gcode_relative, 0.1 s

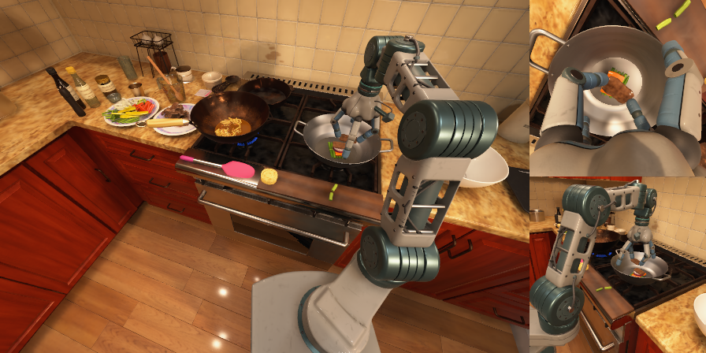R 567 -146 1064, -1 0 -100, 40 91 0, 51, tips 0 -34 157, 97 0 156, 0 37 158, -99 0 155. Base. Camera 16 161 1529, 63 -2 -78, -3 -100 0

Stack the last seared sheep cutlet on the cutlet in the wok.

G91 G1 X5.8 Y-0.5 Z-14.5 A0.0 B0.0 C0.0 S36.3
